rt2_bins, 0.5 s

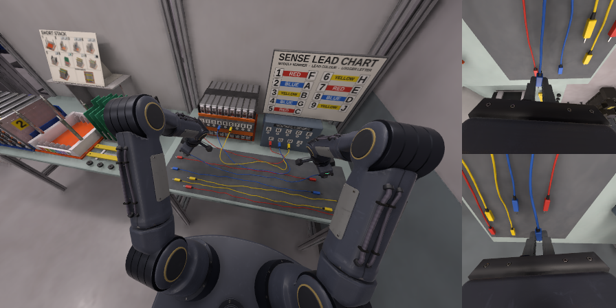R 526 -337 95, 9 -48 -87, 98 19 0, 12. L 524 355 94, 10 47 -88, -98 19 0, 12. Base. Camera 49 15 717, 63 13 -77, 20 -98 0

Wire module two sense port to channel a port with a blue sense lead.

0 150 188 178 128 128 202 255 150 114 179 128 128 54 255 128 128 128
